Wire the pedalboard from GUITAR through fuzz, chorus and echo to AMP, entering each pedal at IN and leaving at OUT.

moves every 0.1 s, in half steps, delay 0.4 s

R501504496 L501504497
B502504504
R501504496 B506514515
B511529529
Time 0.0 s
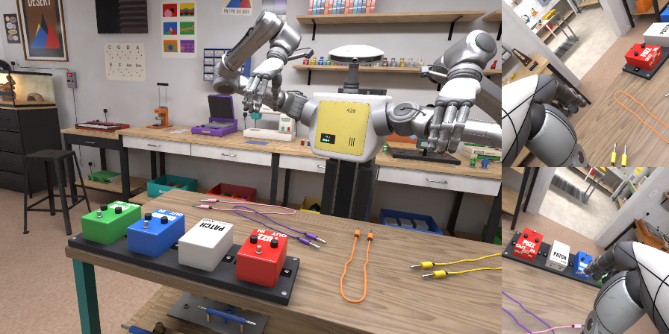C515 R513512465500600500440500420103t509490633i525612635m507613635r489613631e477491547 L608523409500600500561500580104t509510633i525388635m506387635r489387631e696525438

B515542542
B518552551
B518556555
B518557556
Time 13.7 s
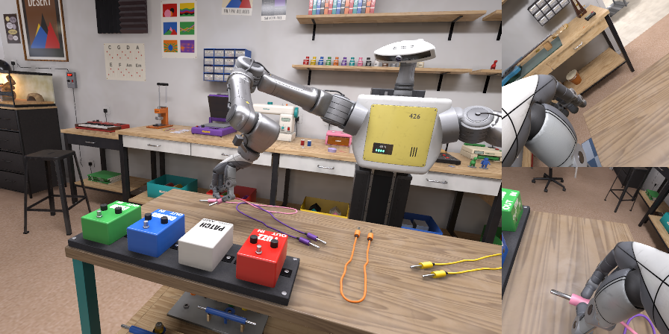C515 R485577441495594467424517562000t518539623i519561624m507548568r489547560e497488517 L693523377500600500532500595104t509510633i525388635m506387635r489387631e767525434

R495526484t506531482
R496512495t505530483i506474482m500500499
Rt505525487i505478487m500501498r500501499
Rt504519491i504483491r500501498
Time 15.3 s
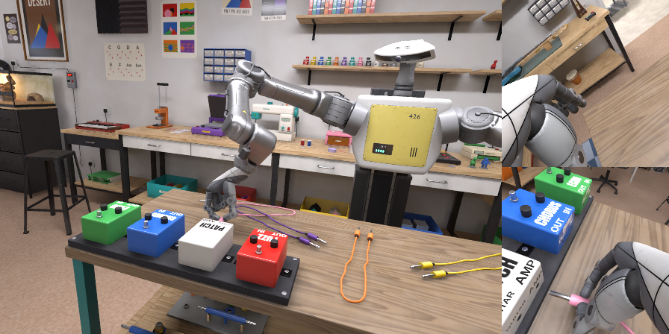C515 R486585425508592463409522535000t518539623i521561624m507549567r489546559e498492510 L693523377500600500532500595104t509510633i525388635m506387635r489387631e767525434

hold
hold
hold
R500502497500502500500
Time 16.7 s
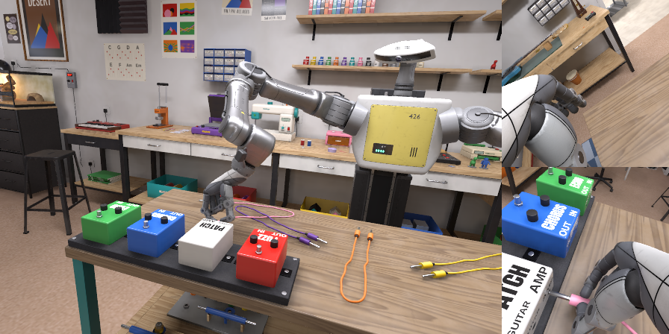C515 R484585421507592462411523540000t518539623i521561624m507549567r489546559e499493506 L693523377500600500532500595104t509510633i525388635m506387635r489387631e767525434

R498500493t505516493i501486493r500500501
R496500492t505516493
R497500490t505519491i502483491
R496502489t505522489i503481489m500499501
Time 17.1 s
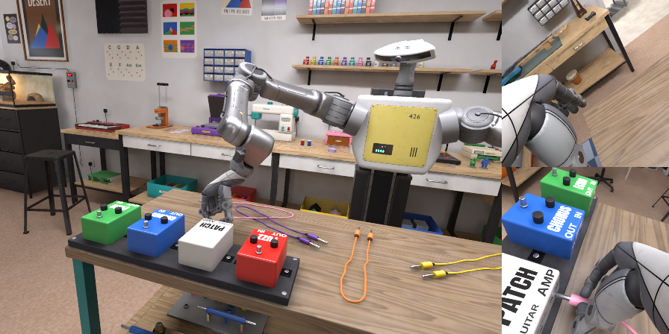C515 R483585418507592463411523540000t518539623i521561624m507549567r489546559e499494504 L693523377500600500532500595104t509510633i525388635m506387635r489387631e767525434

R496502489t506525487i504478487
R496502489t506528485i505475484
R496500489t506530483i505473482
R495500486t506532482i506472481
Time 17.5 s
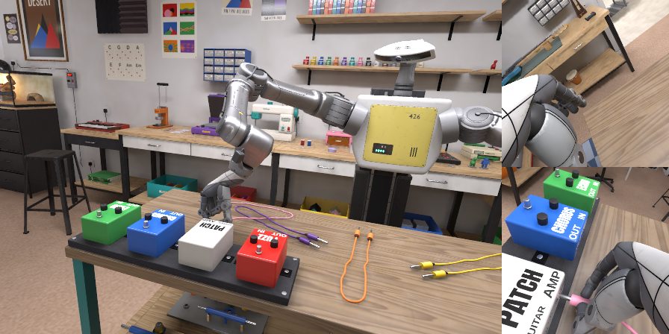C515 R483585417507592462411523540000t518539623i519561624m507549567r489546560e500495503 L693523378500600500532500595104t509510633i525388635m506387635r489387631e767525434

R493502482
R492502481
R494500485
R497500488
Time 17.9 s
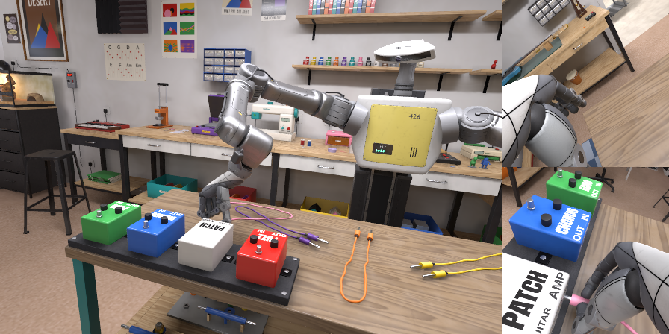C515 R483585416507593463411523540000t518539623i519561624m507548568r489546560e500495501 L693523378500600500533500595104t509510633i525388635m506387635r489387631e767525434

R497500488
hold
R496500489t504531483i507471479
Rt504531483
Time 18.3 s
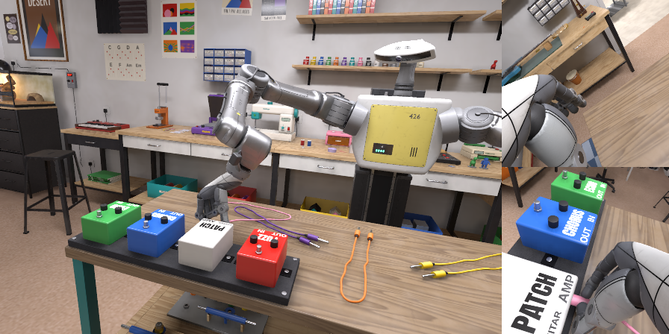C515 R482585413507593463411523540000t518539623i519561624m507548568r489546560e501496499 L693523377500600500532500595104t509510633i525388635m506387635r489387631e767525434

Rt504531483
Rt504531483
Rt504531483
R497500490t504531483
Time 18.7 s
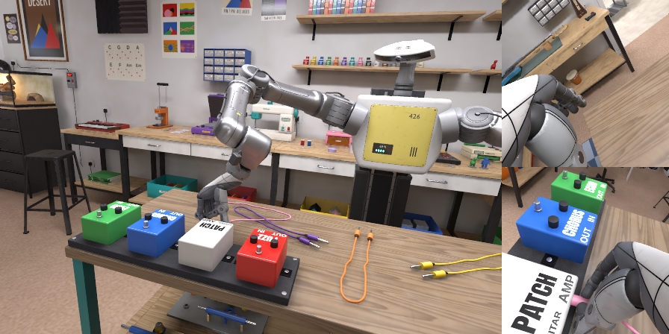C515 R482585413507593463411523540000t518539623i519561624m507548568r489546560e501497499 L693523378500600500533500595104t509510633i525388635m506387635r489387631e767525434

R500500497t504531483
R502500504t503524488i505477485
R504500505t501509497i502491496
R504500505t500499500i499500500
Ri500501500
Rt500499500i500501500
Rt500499500i500501500
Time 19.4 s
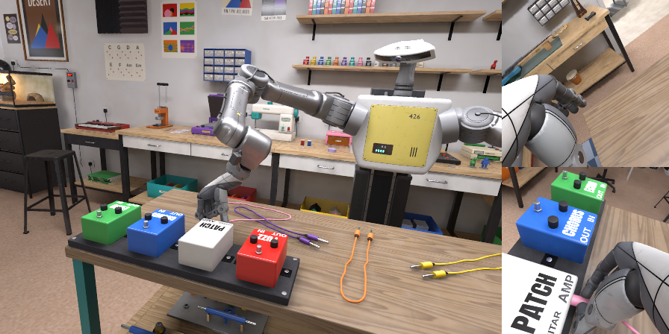C515 R482585413507592462411523540000t518539623i519561624m507548568r489546560e501496500 L692523377500600500532500595104t509510633i525388635m506387635r489387631e767525434

Rt499497500i499502500
Rt499494499i499507499m500499503r500499503
Rt499496500m500499507r500499506
Ri500503499m500498508r500499506
R499498502m499500507r500499506
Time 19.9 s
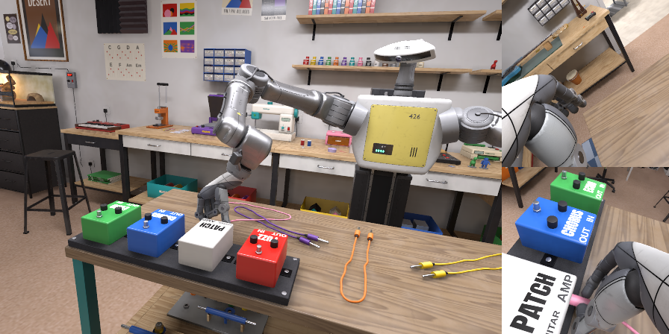C515 R482585413507592462411523540002t518538623i519563625m507548568r489546560e500496500 L693523377500600500532500595104t509510633i525388635m506387635r489387631e767525434

R498490499t500500499i500499500m499500505r500499505
R500478497500502500500r501499504
R503466512500504500500i500499500e504474505
R505460534500510503500t500498500i500501500e500468520
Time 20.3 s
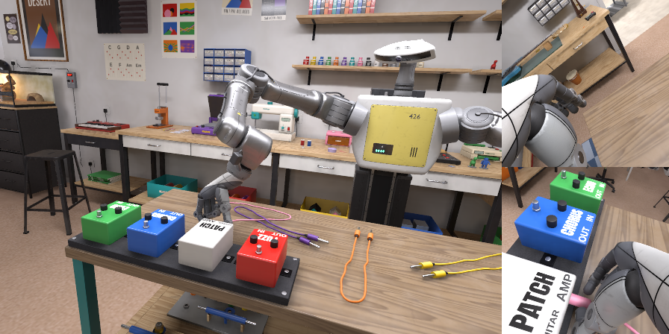C515 R482585414507592462411523540009t517533623i518570624m507547575r489545566e500496500 L693523377500600500532500595104t509510633i525388635m506387635r489387631e767525434

R507472560502522504500e497472528
R507490580504536505500
R507500603507550508500t500499500m500500501
R506502620510558507500
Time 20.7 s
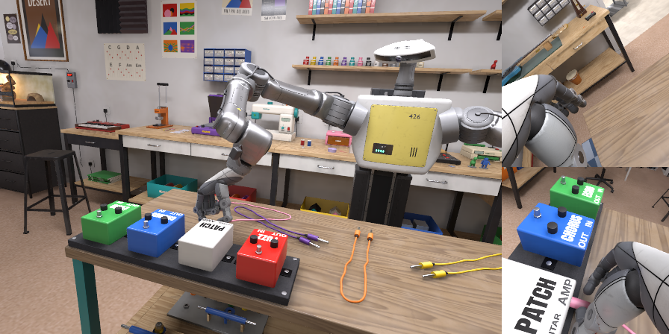C515 R482581414506592462412523541008t517533622i518569624m506547579r490544571e501493501 L693523377500600500532500595104t509510633i525388635m506387635r489387631e767525434

R507504629511564508500
R505504632512566507500
R505504632514566505500e493496535
R505504629515564504500e492496540
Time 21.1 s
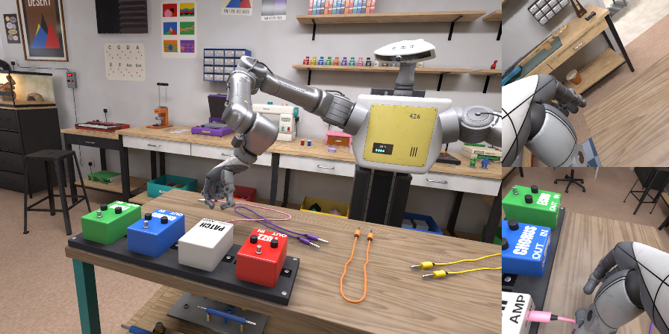C515 R483577430493593464424518562011t517531622i518570624m506547580r490544571e499489508 L693523377500600500532500595104t509510633i525388635m506387635r489387631e767525434

R506502618514558501500e491502541
R504506601513550500500e492506537
R498516572510536500500
R493526545507524500500
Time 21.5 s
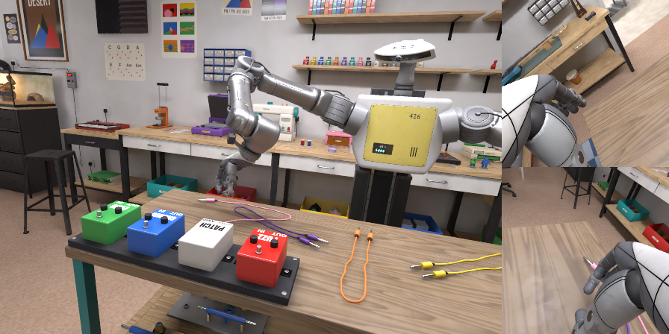C515 R483577457475594478459510590011t516531622i518571624m506547580r490544571e497488517 L693523377500600500532500595104t509510633i525388635m506387635r489387631e767525434

R491530521
R494526508
R496514502
hold
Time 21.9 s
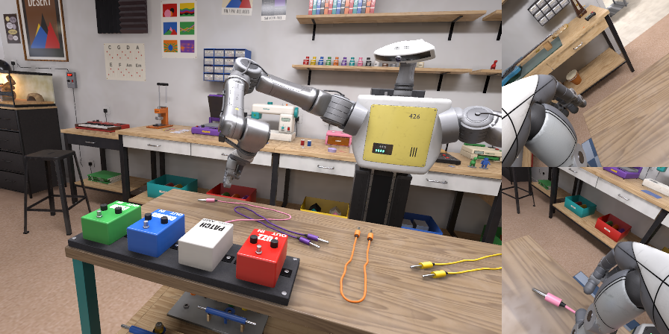C515 R483578479469595495492502600011t516531622i518571624m506547580r490544571e495489526 L693523378500600500532500595104t509510633i525388635m506387635r489387631e767525434

hold
hold
R493506500
R483514499500502500500
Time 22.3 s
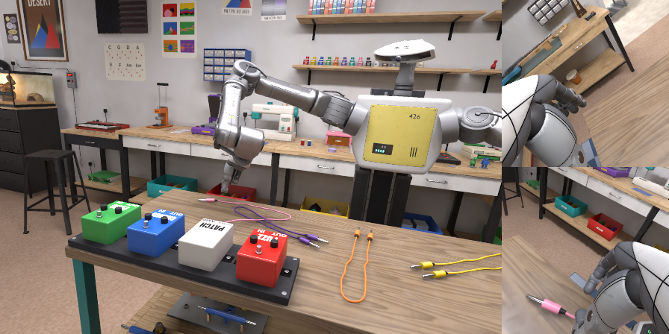C515 R482583481469595499497500600011t516531622i518571624m506547580r490544571e495491525 L692523377500600500532500595104t509510633i525388635m506387635r489387631e767525434

R470520497
R461522495
R465526496
R477530497
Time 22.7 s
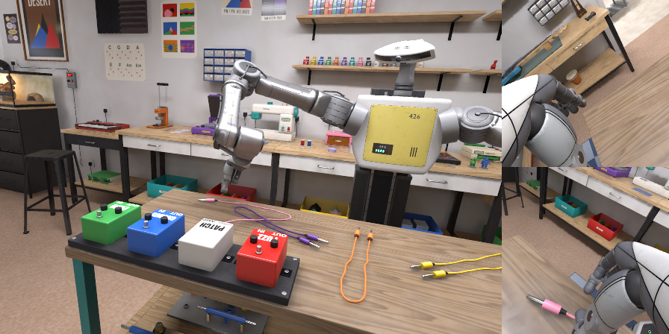C515 R481583481469595499497500600011t516531622i518571624m506547580r490544571e495491525 L693523377500600500532500595104t509510633i525388635m506387635r489387631e767525434

R488528499
R497522500
R502516501
R502512501
